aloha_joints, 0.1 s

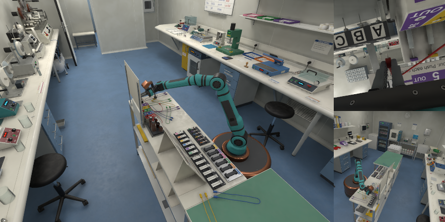R joints 45 24 87 89 47 -105, 853 -553 117, 96 7 -25, -8 100 0, 10. Camera 1104 882 981, -28 -76 -59, -94 35 -1
[0.779, 0.411, 1.525, 1.561, 0.820, -1.837, 0.09]

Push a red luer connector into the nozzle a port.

[0.785, 0.414, 1.549, 1.591, 0.827, -1.877, 0.00]
